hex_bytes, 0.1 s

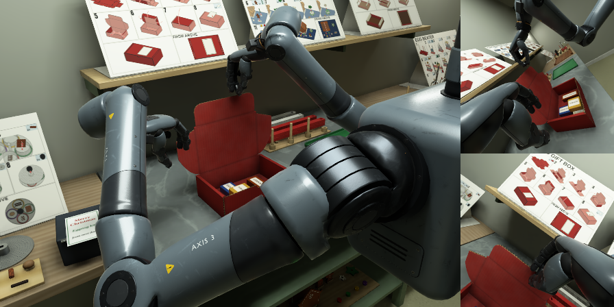R 3 250 955, -21 97 11, -60 -22 77, 5, tips 17 33 124, 24 55 125, 6 52 125, -13 40 66. L -151 352 770, 18 94 30, -50 35 -79, 45, tips 17 -16 124, 26 -78 125, 6 -78 125, -13 -40 67. Base. Camera 555, -2 42 91, 100 5 0

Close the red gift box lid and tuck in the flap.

7FD83985280E7EF860FFF800815800800800800800800800800800800800800800800800800862800800800800800800800800800800800800800800800
